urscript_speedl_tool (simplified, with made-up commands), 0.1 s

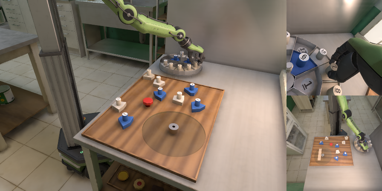R 305 503 1094, 12 99 3, 99 -12 11, 15, tips 16 32 124, 24 62 125, 6 62 124, -10 43 56. Base. Camera 568, 0 56 83, 100 1 0

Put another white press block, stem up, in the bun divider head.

speedl(in_tool([0.000, 0.000, 0.000, 0.00, 0.00, 0.00]), a=5)
rq_move(254)
set_thumb([0.000, 0.000, 0.000])
set_index([0.000, 0.000, 0.000])
set_middle([0.000, 0.000, 0.000])
set_ring([0.000, 0.000, 0.000])
set_base([0.000, 0.000, 0.00])
